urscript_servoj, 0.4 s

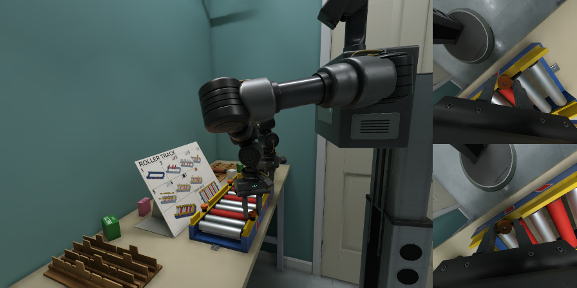R joints 92 5 -125 126 -60 -18 -122, 334 -101 81, 0 0 -100, 53 85 0, 36. L joints 85 24 -113 122 -71 -17 121, 385 170 82, 0 0 -100, 90 43 0, 36. Torso joints 856. Base. Camera 327 861 452, 24 -95 -18, -97 -23 -5
servoj([1.5996, 0.0844, -2.1852, 2.2029, -1.0412, -0.3226, -2.1329]) # right
rq_move(171) # right
servoj([1.4797, 0.4167, -1.9739, 2.1315, -1.2310, -0.3022, 2.1193]) # left
rq_move(172) # left
set_torso([0.856])
set_base([0.000, 0.000, 0.0000])

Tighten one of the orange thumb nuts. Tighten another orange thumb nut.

servoj([1.6063, 0.0755, -2.2074, 2.1974, -1.0156, -0.3251, -2.4865]) # right
rq_move(203) # right
servoj([1.4628, 0.4198, -1.9570, 2.1255, -1.2478, -0.3090, 2.4680]) # left
rq_move(204) # left
set_torso([0.858])
set_base([0.000, 0.000, 0.0004])
